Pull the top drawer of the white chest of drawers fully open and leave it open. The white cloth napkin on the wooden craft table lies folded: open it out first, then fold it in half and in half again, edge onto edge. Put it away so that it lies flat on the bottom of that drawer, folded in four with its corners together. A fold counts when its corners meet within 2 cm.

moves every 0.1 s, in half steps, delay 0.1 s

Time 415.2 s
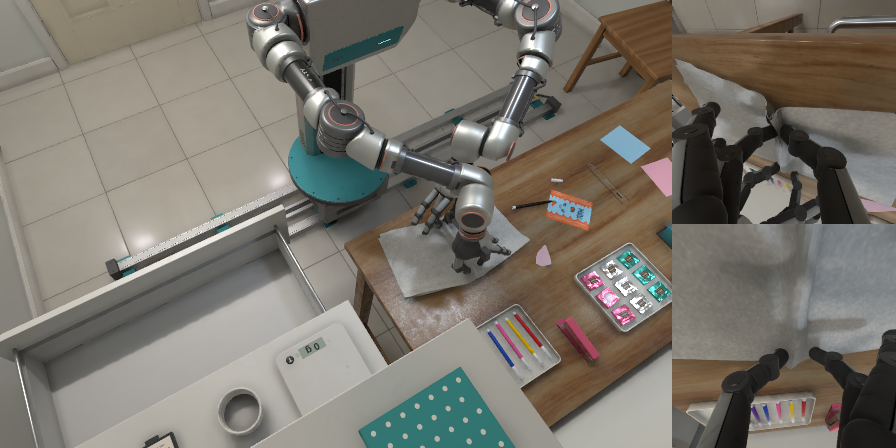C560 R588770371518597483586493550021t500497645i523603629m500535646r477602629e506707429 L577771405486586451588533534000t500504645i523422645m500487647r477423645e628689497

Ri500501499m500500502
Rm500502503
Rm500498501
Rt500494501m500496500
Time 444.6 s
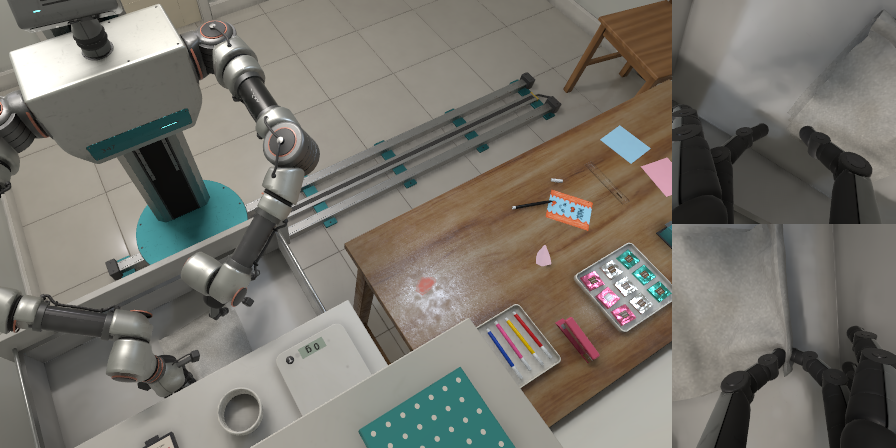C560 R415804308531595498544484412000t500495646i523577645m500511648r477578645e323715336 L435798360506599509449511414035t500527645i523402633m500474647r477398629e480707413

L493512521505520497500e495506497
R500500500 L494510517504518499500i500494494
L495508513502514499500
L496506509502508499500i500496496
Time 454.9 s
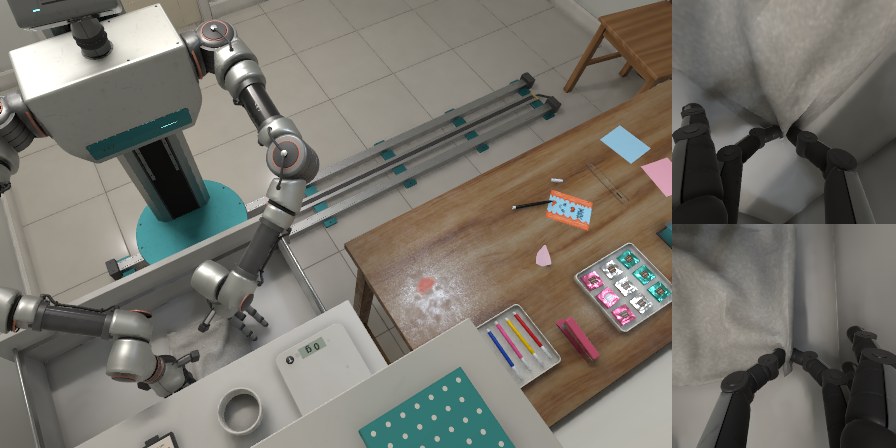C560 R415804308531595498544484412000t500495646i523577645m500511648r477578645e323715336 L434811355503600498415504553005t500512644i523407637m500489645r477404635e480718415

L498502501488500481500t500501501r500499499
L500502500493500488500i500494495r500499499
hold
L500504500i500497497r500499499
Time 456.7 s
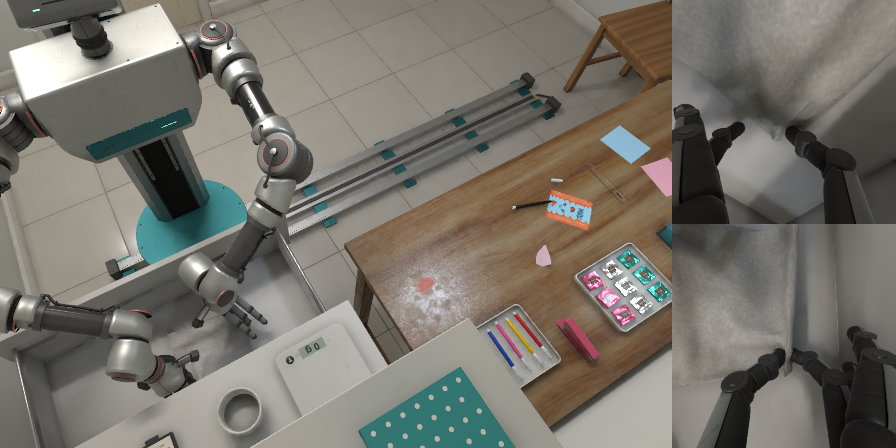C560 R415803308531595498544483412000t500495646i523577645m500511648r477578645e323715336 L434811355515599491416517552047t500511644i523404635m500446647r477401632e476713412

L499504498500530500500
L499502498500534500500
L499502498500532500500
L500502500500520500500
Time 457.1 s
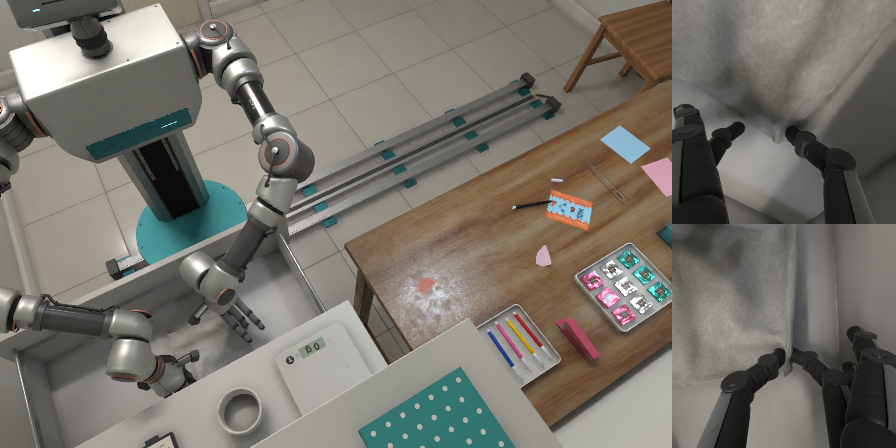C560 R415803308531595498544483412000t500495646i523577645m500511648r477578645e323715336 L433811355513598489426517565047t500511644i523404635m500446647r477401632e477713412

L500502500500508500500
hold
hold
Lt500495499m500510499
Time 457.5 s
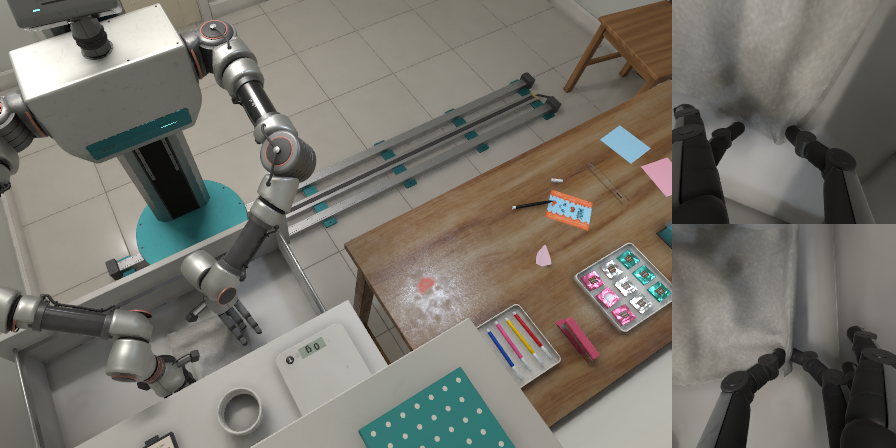C560 R415803308531595498544483412000t500495646i523577645m500511648r477578645e323715336 L433811355512598487433517572047t500511644i523404635m500446647r477401632e478713413

Lm500522500
Lm500519501
Lt500498500m500521498
Lm500520497
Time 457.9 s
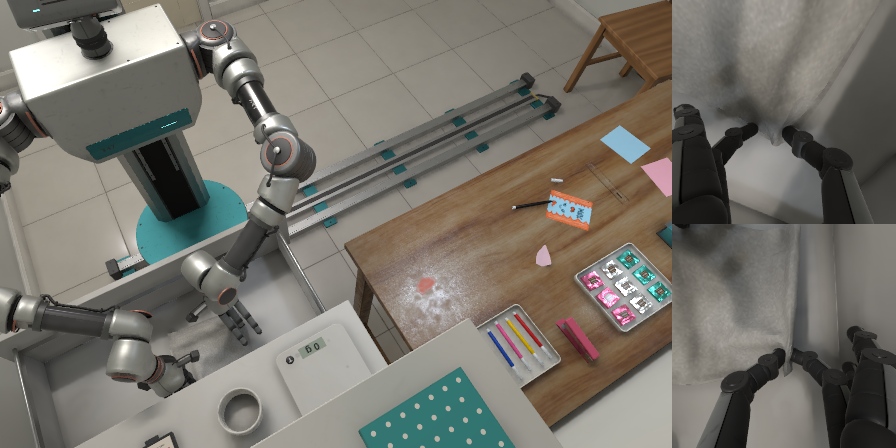C560 R415804308531595498544484412000t500495646i523577645m500511648r477578645e323715336 L433811355512598487433517572025t500507643i523404635m500464647r477401632e478713413

Lm500519496
Lm500516497
Lm500515497
Lm500514497
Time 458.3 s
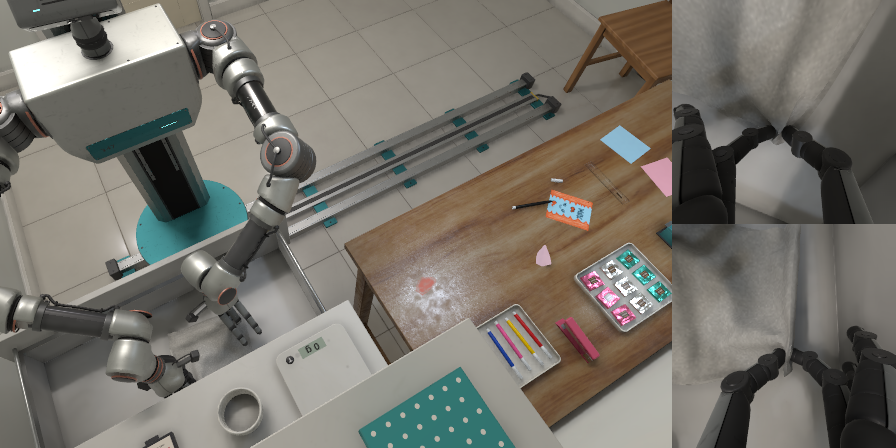C560 R415803308531595498544484412000t500495646i523577645m500511648r477578645e323715336 L433811355512598487432517572004t500506643i523404635m500485643r477401632e478713413

Lm500514496
Lm500513496
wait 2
Lm500511495
hold
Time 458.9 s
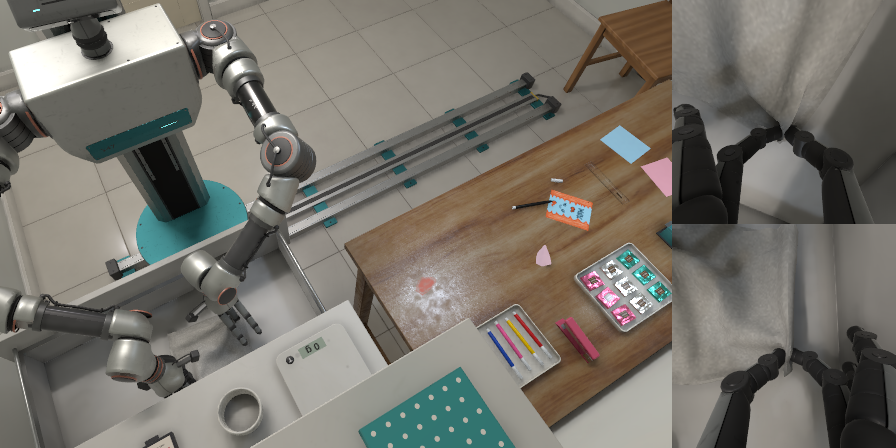C560 R415803308531595498544483412000t500495646i523577645m500511648r477578645e323715336 L433811355512598487433517572000t500509644i523404635m500492644r477401632e478713413

L500498500
L500490498
L499482496
L499478496
L499480496
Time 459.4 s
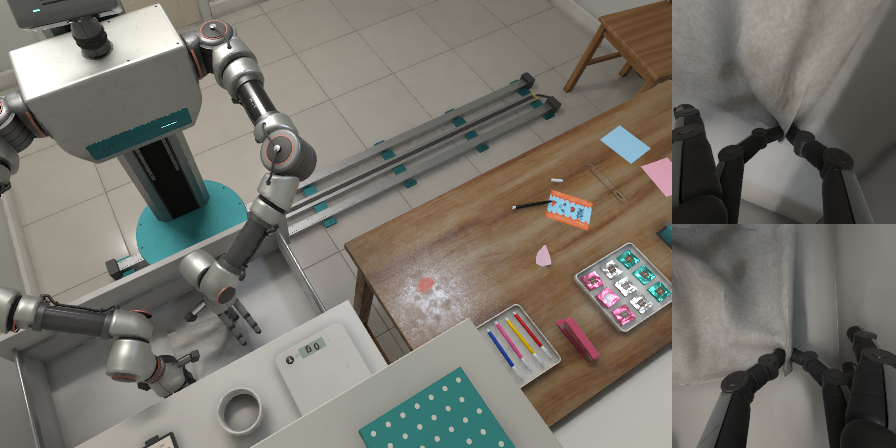C560 R415804308531595498544484412000t500495646i523577645m500511648r477578645e323715336 L433808354512598487433517572000t500510645i523404635m500493644r477401632e478711413

L499482496
L499486498
hold
hold
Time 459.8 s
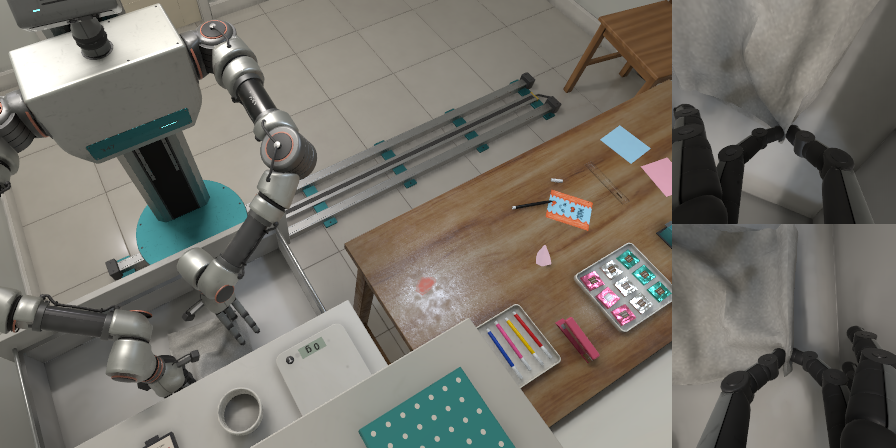C560 R415803308531595498544484412000t500495646i523577645m500511648r477578645e323715336 L433805354512598487432517572000t500510645i523404635m500493643r477401632e479709413

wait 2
Rt500516491i500504498m500474486r500503498
Rt500501496i500513493m500490493r500512493
Rt500486499i500519489m500507498r500518489
Rt500481499i500518489m500512499
Rt500480500i500515489m500515501r500513491
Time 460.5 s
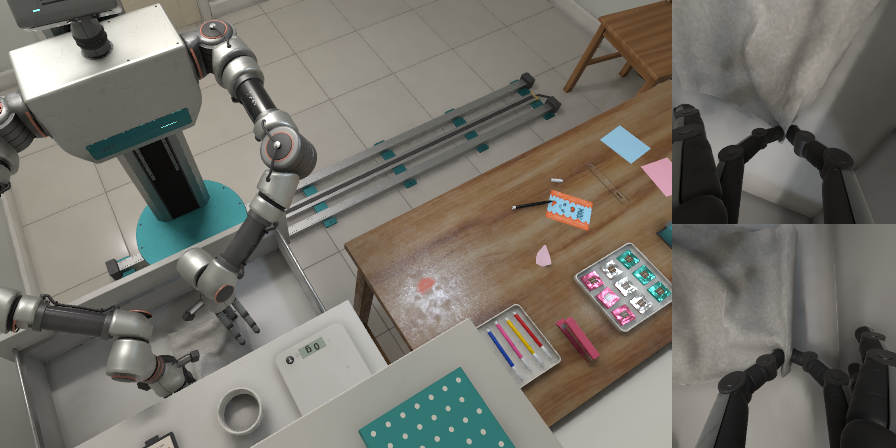C560 R415803308531595498544484412000t500492644i523587640m500510646r477587640e323715336 L433805354512598487432517572000t500510645i523404635m500493643r477401632e479709413

Rt500488500i500505496m500510501
Rt500495500i500508494m500504500
Ri500508494r500507494 L500500498
Ri500509493r500509493
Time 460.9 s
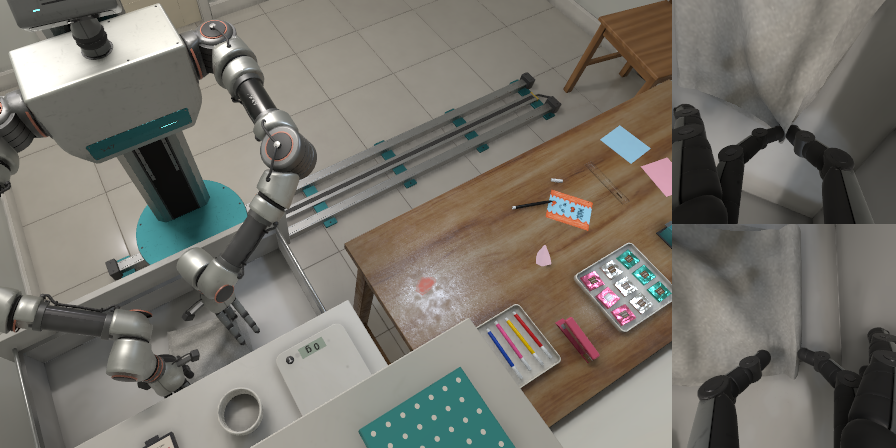C560 R415804308531595498544484412031t500475645i523594636m500524646r477594636e323715336 L433805354512598487433517572000t500510645i523404635m500493643r477401632e479709413

Ri500511490r500510492
Ri500512489r500512490
Ri500513488
Ri500514487r500512489
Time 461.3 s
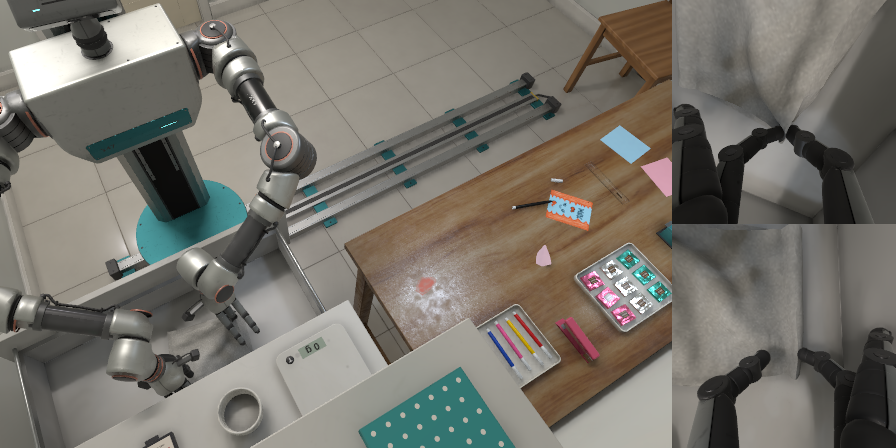C560 R415804309531595499544484412031t500475645i523595636m500523646r477595635e323715336 L433805354512598487432517572000t500510645i523404635m500493643r477401632e478709413

Ri500515486r500514487
R501484494494502499500r500515485
R499468496488502497500r500516485
R493456502486506499500i500512487
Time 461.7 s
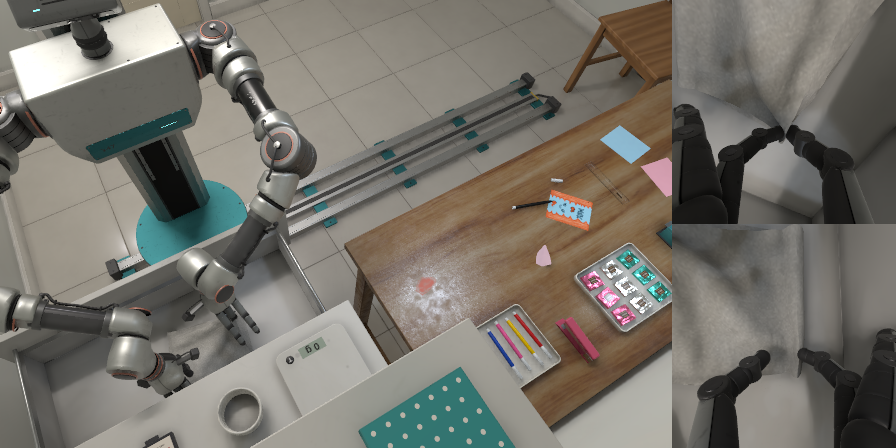C560 R414803309531595497544483412031t500475645i523601631m500523646r477601631e322714336 L433805354512598487433517572000t500510645i523404635m500493643r477401632e478709413

R485450513489514501500i500511487r500512487
R475464525497522505500i500510489 L500502502500496502500
R469484535508526508500i500498502r500496504 L500502502499488506500
R468496539515528508500i500495505r500492508 L501504502498482508500
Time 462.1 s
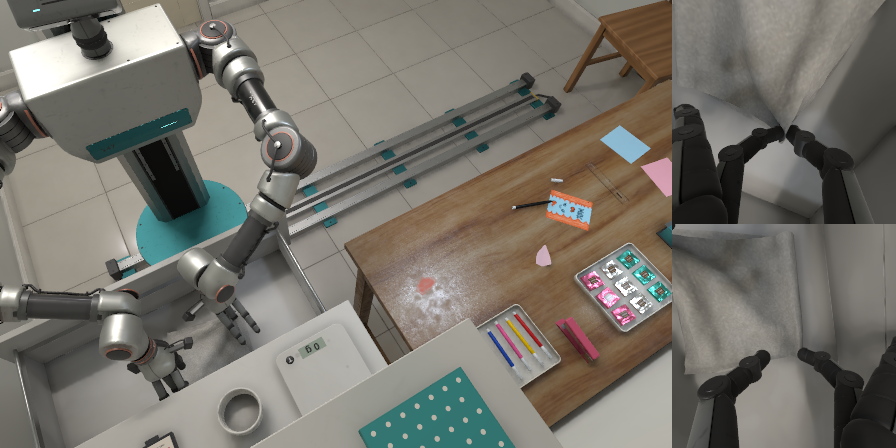C560 R410794313528595488533479408031t500475645i523611620m500523646r477612620e316709336 L433805354511599487431517570000t500510645i523404635m500493643r477401632e479709413

R468500537517528508500i500493507r500492508e485486501 L501504504496480509500
R470504538518528509500i500495505r500496504 L499504504496480509500
R472504536517530508500 L499504504496482509500
R476506531515532508500 L501506504496482509500
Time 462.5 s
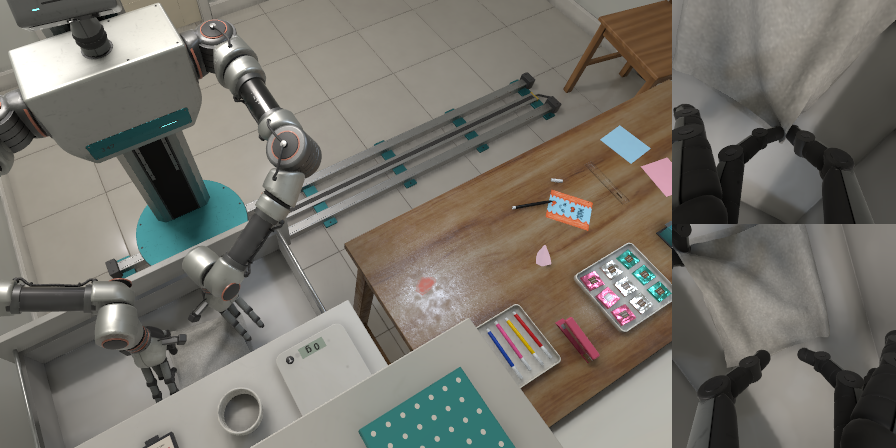C560 R403794321520598495513493401031t500475645i523604628m500523646r477600631e312707336 L433806355506599486420514558000t500510645i523404635m500493643r477401632e481710414

R484508525511532505500r500503497 L501504502496480509500
R490510522507532504500 L501504504498480510500
R491510518505532505500 L499504504498480510500
R494508517505534505500r500503497 L500504502496482509500
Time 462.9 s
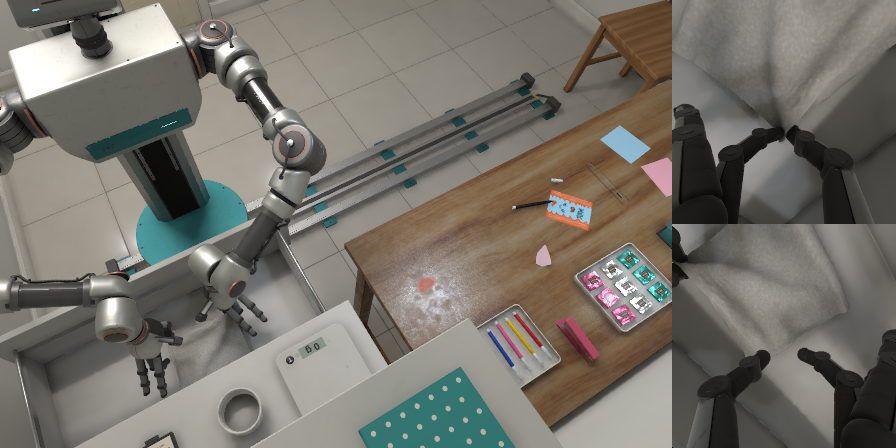C560 R399796327515599498488500401031t500475645i523603629m500523646r477600631e310708336 L433807355502599484411509546000t500510645i523404635m500493643r477401632e484712417

R494510517505534503500e506504499 L501504502496482509500
R494510517505534503500e500502500 L501504504498484508500
R493510519505534503500e500502500 L499504504499488506500
R493510519505532505500 L500502502497492503500
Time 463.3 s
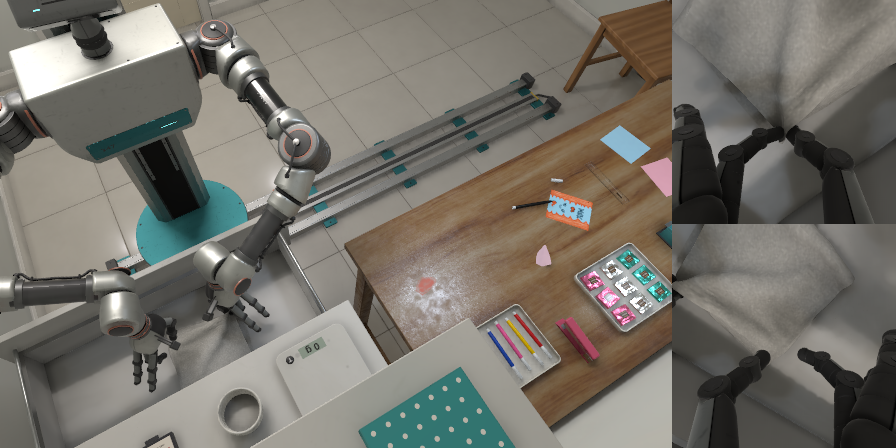C560 R398798330512599498463503407031t500475645i523603629m500523646r477600631e311709336 L433808356498598481406504534000t500510645i523404635m500493643r477401632e487713419

R494508517503532505500
R492510517503534503500 L500500500500500500500
R492510517505534503500
R494510517505534503500
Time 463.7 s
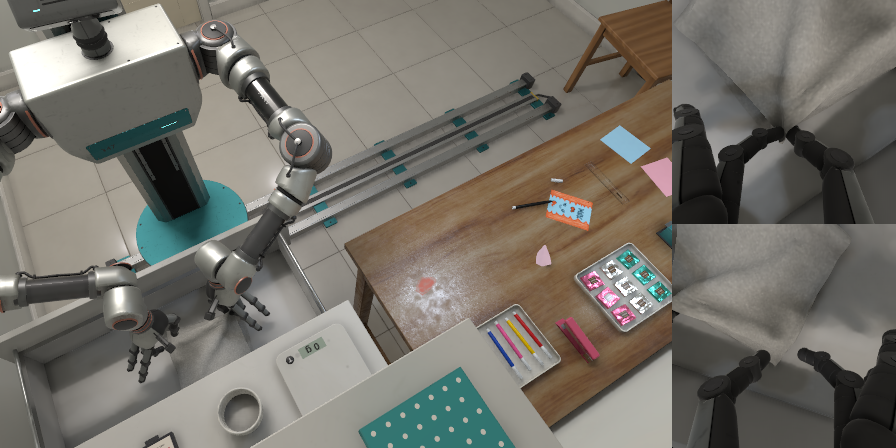C560 R396801334508600499440504420031t500475645i523603629m500523646r477600631e311711336 L433808356497598480405504531000t500510645i523404635m500493643r477401632e488714419

R494510517505532503500
R494510515505530503500
R495508513503528505500
R495506513503524505500
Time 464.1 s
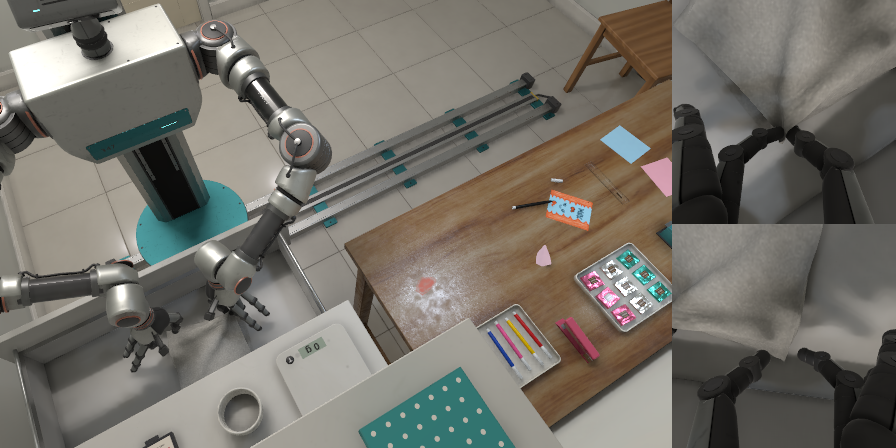C560 R395803338506600501423505437031t500475645i523603629m500523646r477600631e311713336 L433808356497598480405504532000t500510645i523404635m500493643r477401632e488714419

R495506511503520503500e500500500
R496506509502516500500e500498500
R499504506502512500500
R499502504502508500500
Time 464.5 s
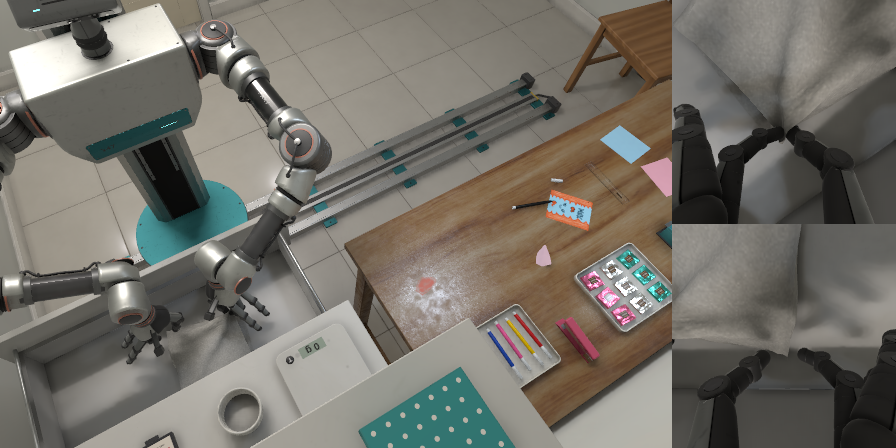C560 R394804340504600502414504449031t500475645i523603629m500523646r477600631e311714336 L433808356497598480405504532000t500510645i523404635m500493643r477401632e488714419

hold
hold
R500502502r500502498
R508514508500504500500t500503499m500496499 L499502498
R519526515500508500500t500513496i500496504m500481494r500500499e508562508 L497502497
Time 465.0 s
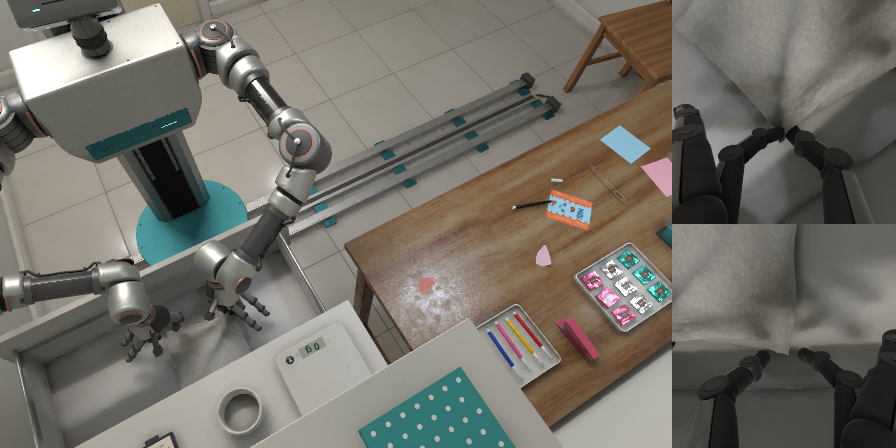C560 R394804341504600502413504451031t500475645i523603629m500523646r477600631e311714336 L433808356497598480405504532000t500510645i523404635m500493643r477401632e487714419

R521526515500508500500t500503499i500500501m500496499r500503497e498598518 L495502497
R516522512500508500500t500513496i500496503m500482493r500501499e495592521 L495500497
R507518506t500495502i500501499m500509503r500504496e498556516 L494500499
R501516502i500502498 L496502499
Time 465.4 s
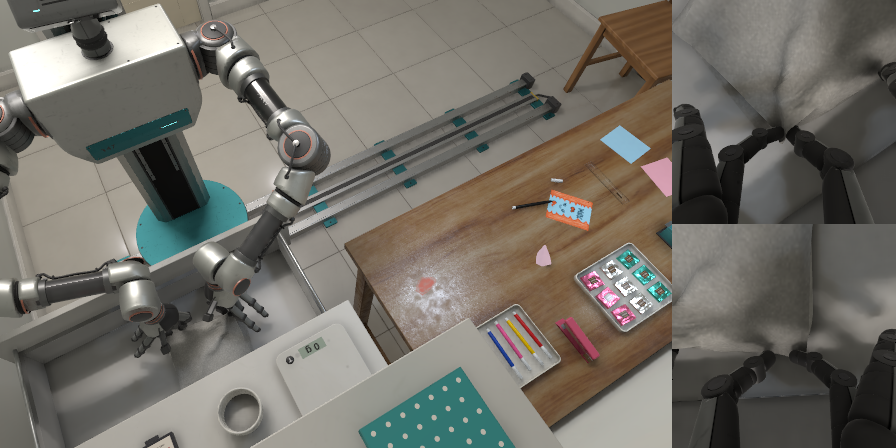C560 R397809344504600502410504456013t500482643i523601631m500513643r477598633e312730339 L432808355497598480405504532000t500510645i523404635m500493643r477401632e487714418

R502512500i500504496
R500512500i500504496m500506502 L498502500
Rm500504502 L498500500
Rm500505503r500504496
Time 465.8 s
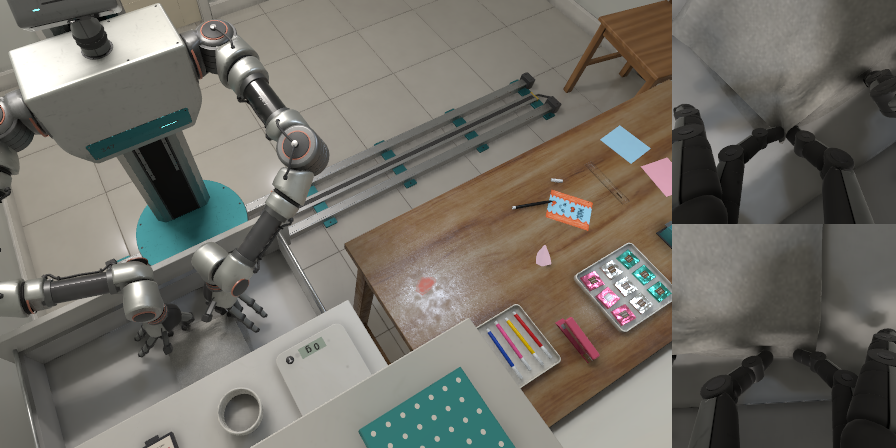C560 R398811344504600502410504457022t500478644i523599632m500518645r477598633e312734340 L431808355497598480405504532000t500510645i523404635m500493643r477401632e486714418

R500508500t500498501m500506503
Rm500507503
Rt500501501m500503503r500505495
Rt500504501m500499502
Rt500504500
Rt500505500m500497501
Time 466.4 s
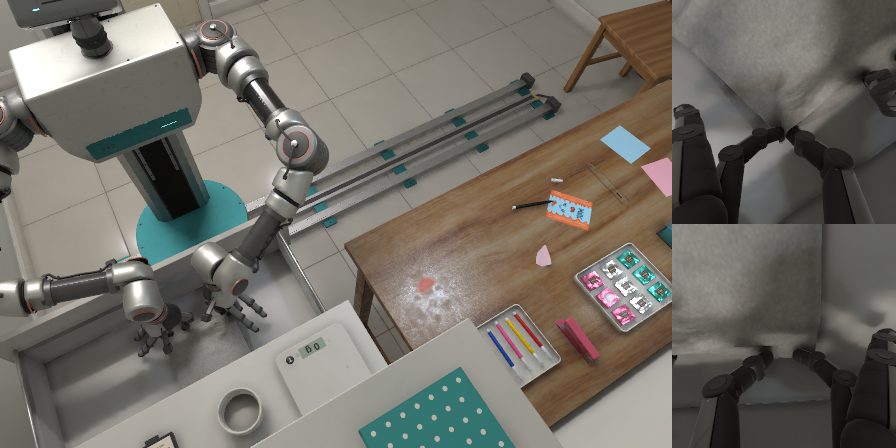C560 R398811344504600502410504457020t500479645i523599633m500517645r477598633e312734340 L431808355497598480405504532000t500510645i523404635m500493643r477401632e486714418

Rt500506500m500497501
hold
Rt500505500m500498501
Rt500505500m500498501
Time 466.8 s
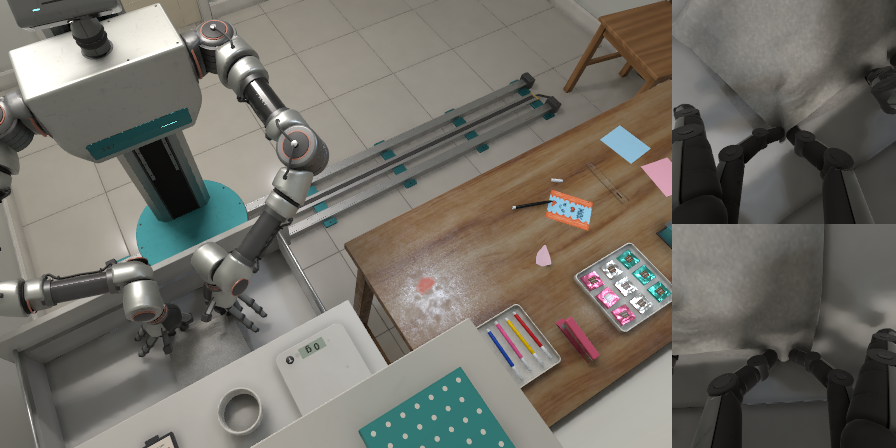C560 R398811344504600502410504457011t500484645i523599633m500513645r477598633e312734340 L431808355497598480405504532000t500511645i523404635m500494643r477401632e486714418

Rt500506500m500497501
Rt500500499
Rt500499500m500497501
Rm500497501
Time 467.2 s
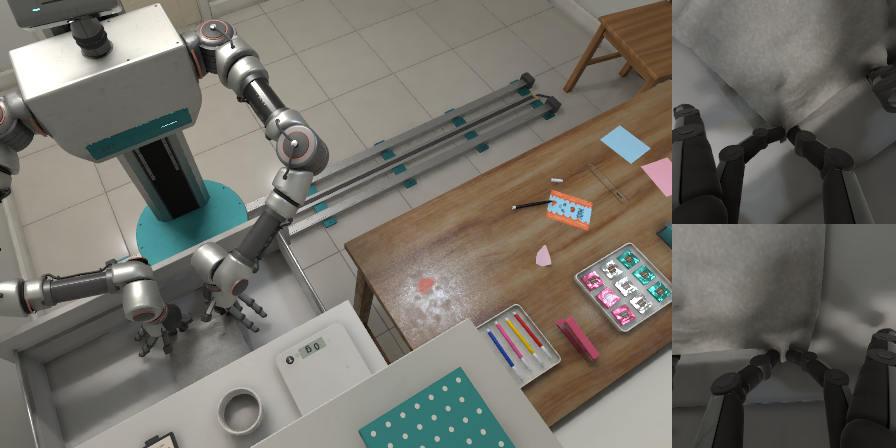C560 R398811344504600502410505457005t500486645i523599633m500509646r477598633e312734340 L431808355497598480405504532000t500511645i523404635m500494643r477401632e486714418

Rm500497501
Rm500497501
Rm500497501
Rm500497501
Rm500496501
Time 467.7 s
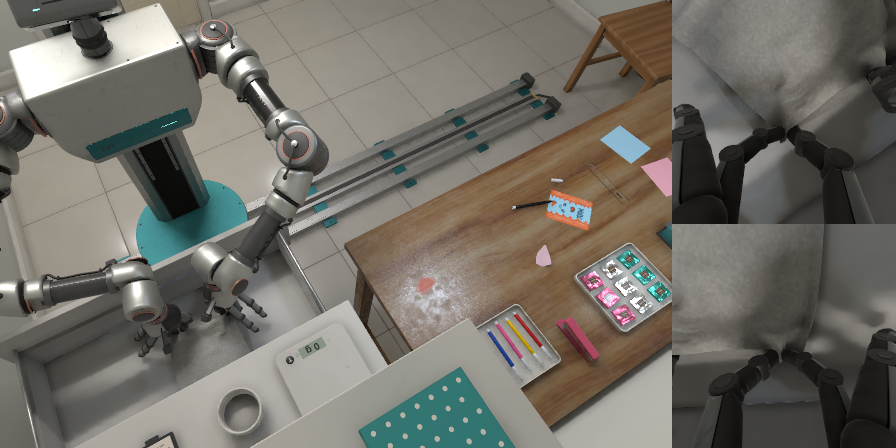C560 R398811344504600502410505457001t500484645i523599633m500504646r477598633e312734340 L431808355497598480405504532000t500511645i523404635m500494643r477401632e486714418

Rt500508497i500503497m500491496r500504496
Rt500523489i500501499m500472481r500502498
Rt500535479i500498502m500458463r500499501
Rt500537476i500495504m500455457r500496503
Ri500494504r500495504
Ri500494504r500495504
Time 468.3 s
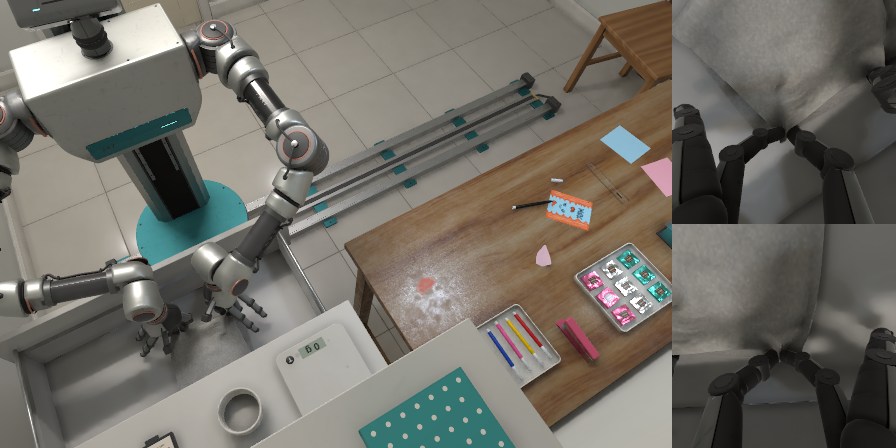C560 R398811344504600502410505457000t500485645i523595636m500502646r477595636e312734340 L431808355497598480405504532000t500511645i523404635m500494643r477401632e486714418

Rt500536477i500495503r500495504
Ri500493504
R498508500i500493504
R498502500i500493504
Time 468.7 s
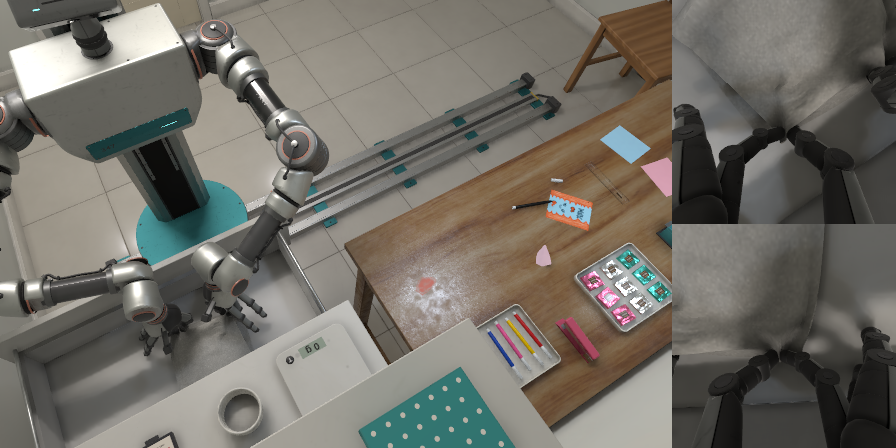C560 R398811344504600502410505457000t500485644i523587640m500502646r477589640e312734340 L431808355497598480405504532000t500511645i523404635m500494643r477401632e486714418

R499496498i500494503
R499490496
R501482496i500496502
R504474491i500497501
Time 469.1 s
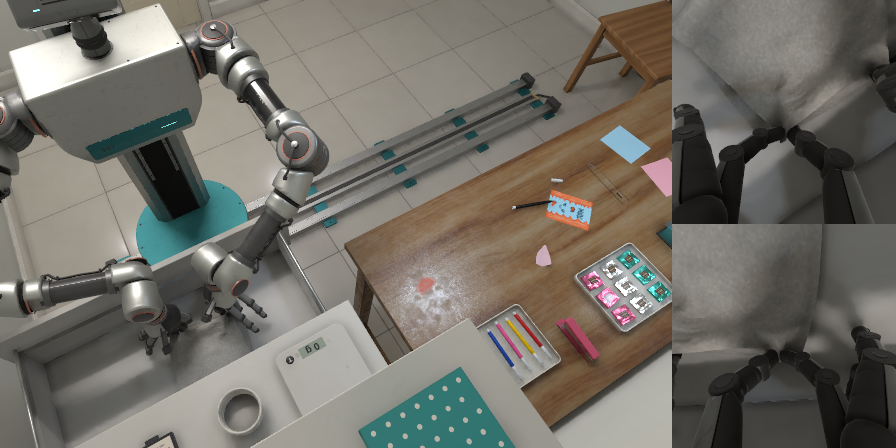C560 R398810343504600502410504457000t500485644i523581644m500502646r477587641e312733340 L431808355497598480405504532000t500511645i523404635m500494643r477401632e486714418

R508470485i500497501
R507480489
hold
hold
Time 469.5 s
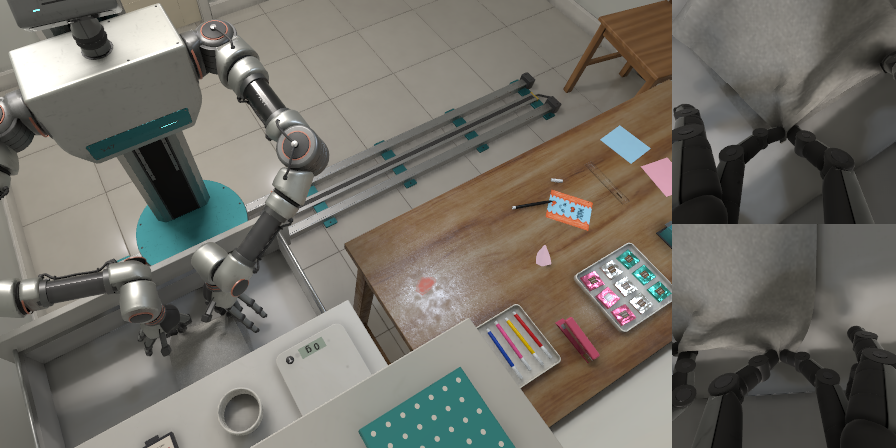C560 R399805341504600502410504457000t500485644i523578645m500502646r477587641e312730339 L431808355497598480405504532000t500511645i523404635m500494643r477401632e486714418

R500500500
L500500502
R496500507500498500500 L495498511503496503500
R490500516500494500500 L491494520509494504500
R486502523500490498500 L487492528511492507500
R486502525500490498500 L486492532511492507500
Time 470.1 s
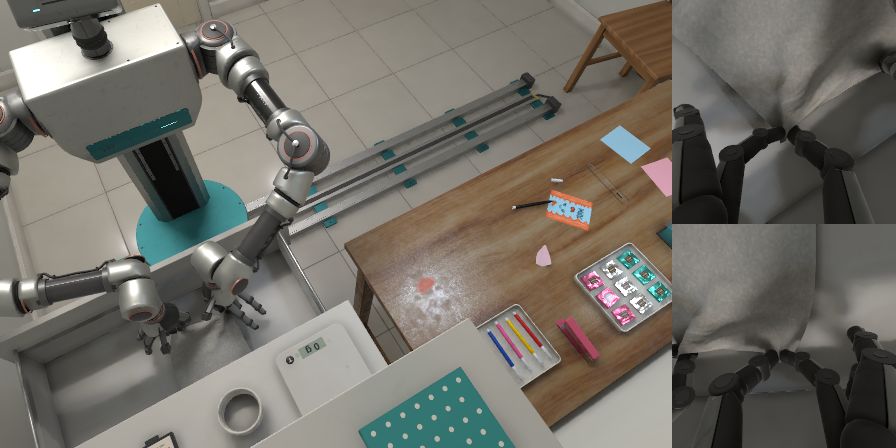C560 R398805343504600502411504455000t500485644i523577645m500502646r477587641e311731339 L430808357496599483404501529000t500511645i523404635m500494643r477401632e486714418

R488502524500492498500 L488494530511492507500e505496503
R489502518500492498500 L490496524509494506500
R493500511 L495498513505496503500
hold
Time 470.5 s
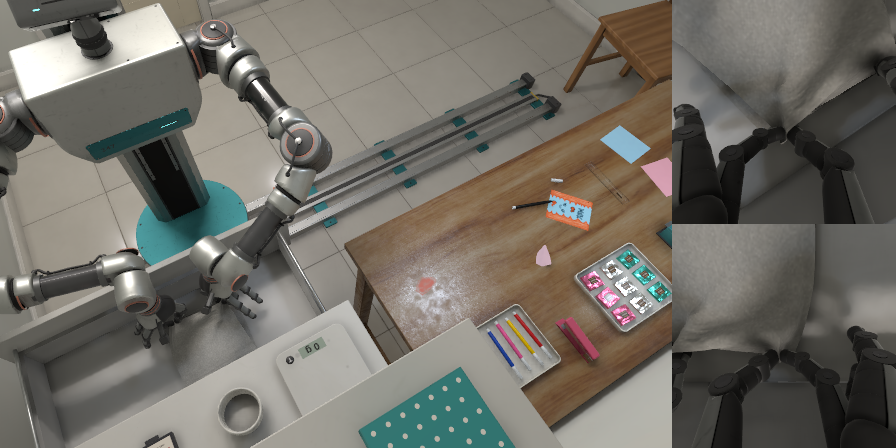C560 R395805348505600502414506449000t500485644i523577645m500502646r477587641e308731340 L427806364492599490403494524000t500511645i523404635m500494643r477401632e488714420

R500500500 L500500500
hold
R500498500 L500498500
R504486493499498498500 L503484495498496500500
R508470483497498495500 L510468486498490500500
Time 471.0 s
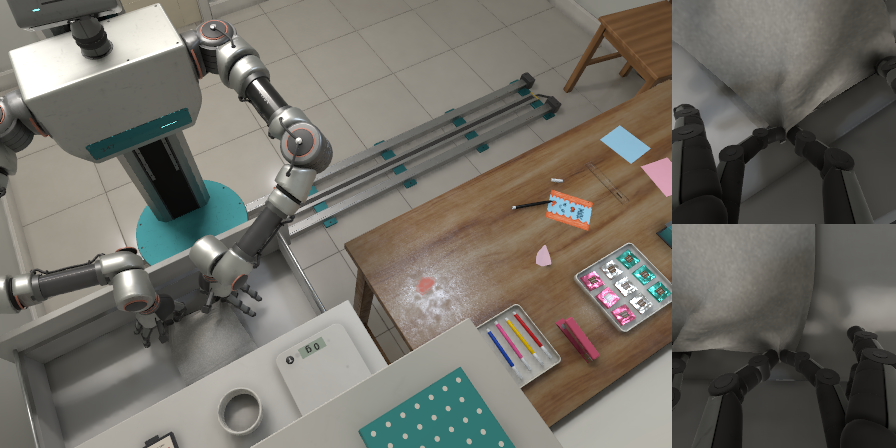C560 R395805348505600503415506448000t500485644i523577645m500502646r477587641e308731340 L427806364491599491403494523000t500511645i523404635m500494643r477401632e488714420

R513456474496496493500e494472492 L514454479498486500500
R514446468494496490500e492466492 L515444473496484499500
R516440467492496490500 L517436471494482499500
R517438465492496492500 L518436469494482499500
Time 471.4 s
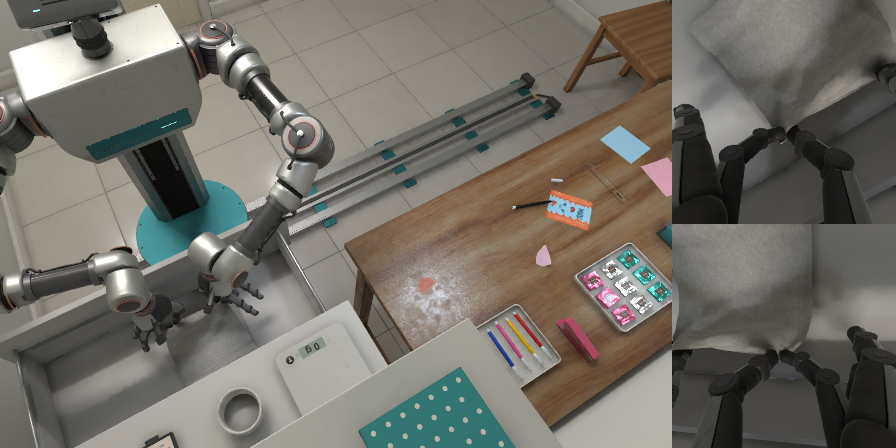C560 R398796343511599500417509446000t500485644i523577645m500502646r477587641e306726339 L429797360493599488401495514000t500511645i523404635m500494643r477401632e489708420

R517438465491496494500 L518436469494482499500
R517438463491498494500 L518438467492482498500
R519438464491500494500 L519438466492482498500
R519440464491500494500 L519440464490484498500
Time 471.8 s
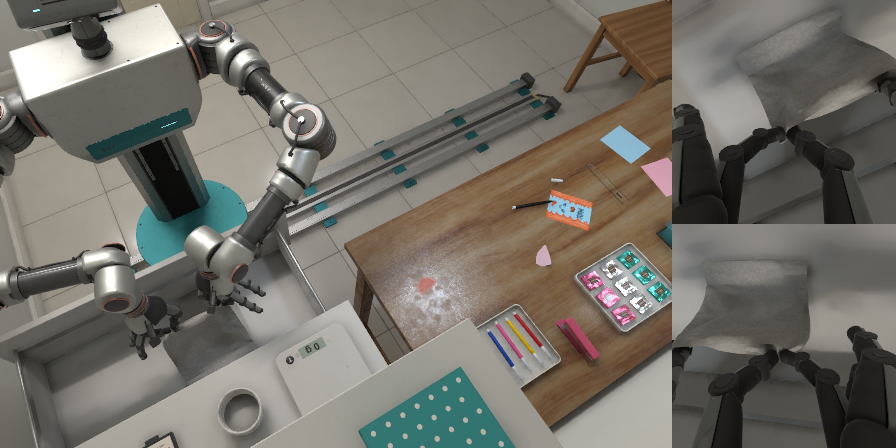C560 R402782335517598494419510443000t500485644i523577645m500502646r477587641e306720337 L433782353496598482400496500000t500511645i523404635m500494643r477401632e490700421

R520442462489500495500e512470495 L522442462490484498500
R520446460487500495500e512466495 L522446462491484496500
R522454462489500495500e511476497 L520454462489488495500
R519464466489500495500 L519462464488490497500
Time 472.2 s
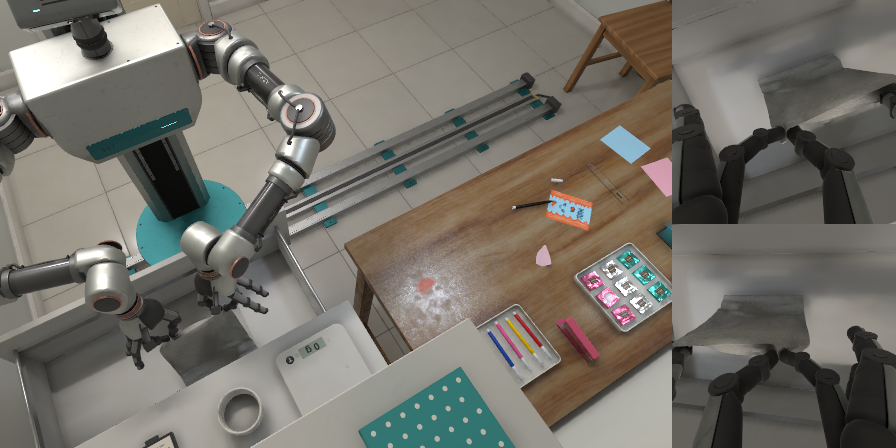C560 R407770327521597486419509442000t500485644i523577645m500502646r477587641e308714336 L438770345501597475401498488000t500512645i523404635m500494643r477401632e489693421

R516472469491502496500 L518472469490492498500
R512480476493500496500 L514480477492494498500
R508488485497500497500 L507488487496496499500
hold
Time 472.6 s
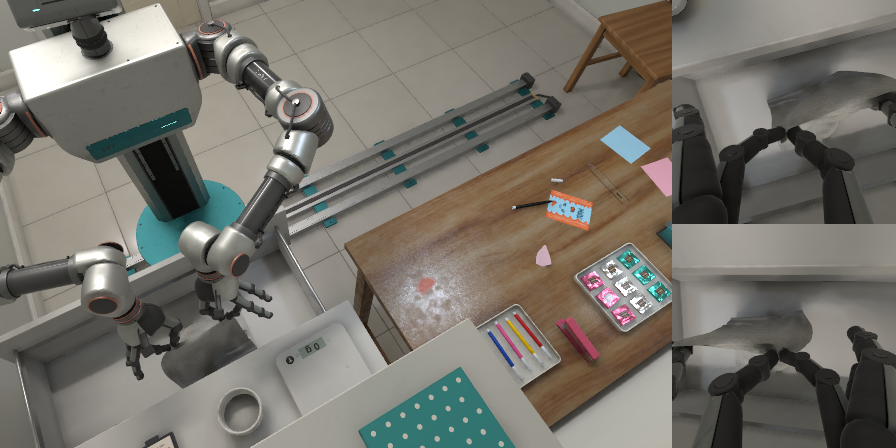C560 R410763320524595480419508442000t500485644i523577645m500502646r477587641e311711336 L442763338504595468402498482000t500512645i523404635m500495643r477401632e488690421

hold
hold
hold
hold
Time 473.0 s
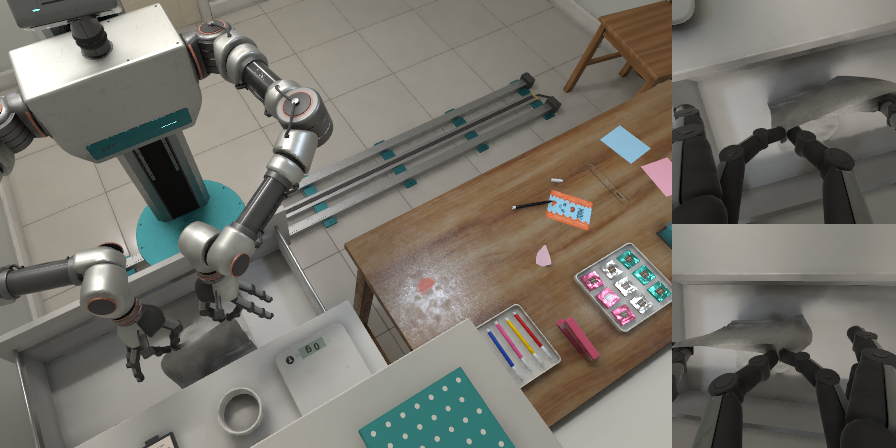C560 R411762320525595480419508442000t500485644i523577645m500502646r477587641e311711336 L442762337505595468402498481000t500512645i523404635m500495643r477401632e488690421

hold
hold
hold
hold
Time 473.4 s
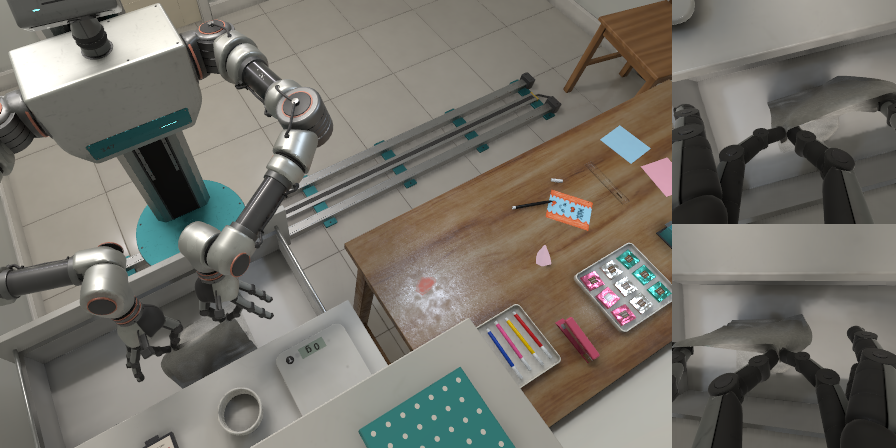C560 R411762320525595480419508442000t500485644i523577645m500502646r477587641e311711336 L442762337505595468402498481000t500512645i523404635m500495643r477401632e488690421

hold
hold
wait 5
Lt500503499m500492504r500496497
Lt500510499m500484504
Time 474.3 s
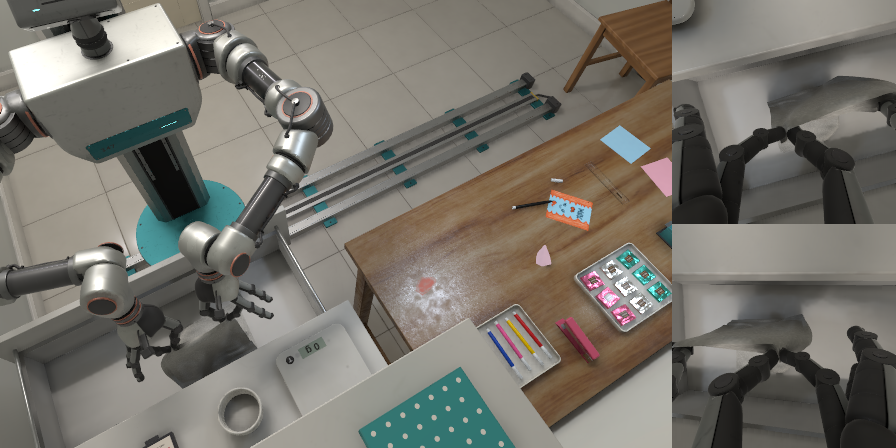C560 R411762320525595480419508442000t500485644i523577645m500502646r477587641e311711336 L442762337505595468402498481000t500512645i523404635m500495643r477401632e488690421

Lt500517499m500476505
Lt500514500m500484502
Lt500508500m500493500
Lm500500499
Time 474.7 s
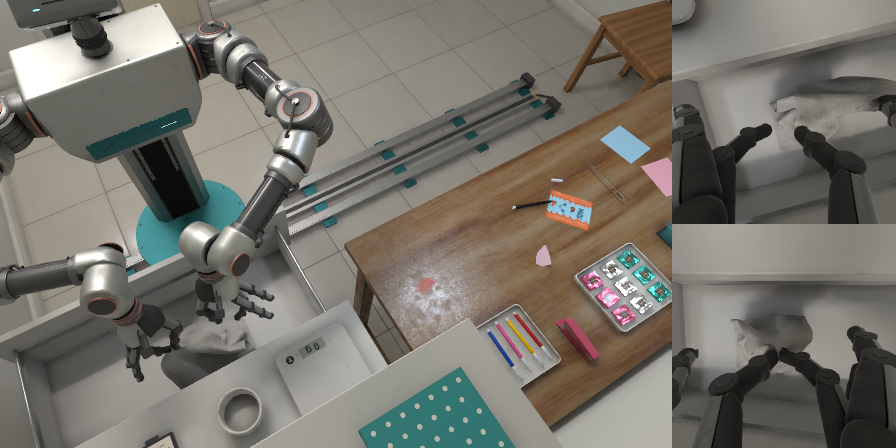C560 R411762320525595480419508442000t500485644i523577645m500502646r477587641e311711336 L442762337505595468402499481030t500523645i523404635m500476647r477397629e488690421

hold
hold
hold
hold
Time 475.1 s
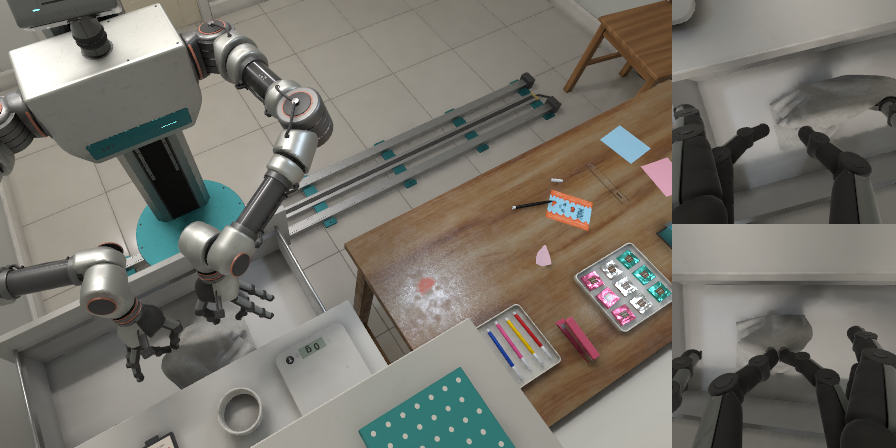C560 R411762320525595480419508442000t500485644i523577645m500502646r477587641e311711336 L442762337505595468402499481033t500526645i523404635m500476647r477397629e488690421

hold
L507506514
L513516532
L511532546502504500500e527500523
